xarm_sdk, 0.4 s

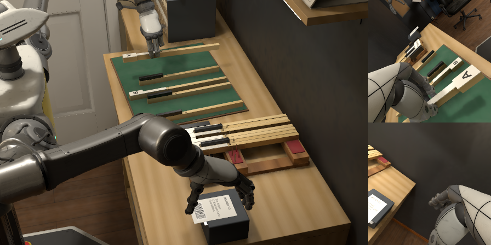R 471 -512 287, 0 0 -100, 100 0 0, 104, tips 9 -10 133, 25 112 135, 7 113 135, -11 113 131. L 498 402 112, 15 1 -99, -7 100 0, 7, tips 16 -38 134, 27 -60 136, 7 -62 135, -11 -47 60. Base. Camera 228 -1284 1152, 17 76 -63, 97 -23 -1
right.set_servo_cartesian([470.9, -511.8, 287.3, -179.9, -0.1, 90.0])
right.set_gripper_position(850)
right.move_thumb(8.8, -10.0, 133.1)
right.move_index(24.9, 112.2, 134.9)
right.move_middle(6.5, 112.7, 135.3)
right.move_ring(-11.4, 113.1, 131.3)
left.set_servo_cartesian([498.3, 401.6, 111.6, 179.9, 8.4, -175.8])
left.set_gripper_position(60)
left.move_thumb(16.4, -37.6, 134.3)
left.move_index(26.8, -60.5, 135.7)
left.move_middle(7.3, -61.7, 135.0)
left.move_ring(-10.9, -47.0, 60.1)
base.move(0.0, 0.0, 0.0)

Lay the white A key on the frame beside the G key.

right.set_servo_cartesian([471.1, -511.7, 287.3, -179.9, -0.1, 90.0])
left.set_servo_cartesian([519.8, 300.1, 112.2, 180.3, 9.4, -176.2])
left.set_gripper_position(0)
left.move_thumb(17.5, -54.8, 128.9)
left.move_index(24.4, -51.2, 132.4)
left.move_middle(6.5, -53.7, 131.1)
left.move_ring(-10.9, -47.1, 60.1)
base.move(-0.1, -0.2, 0.0)
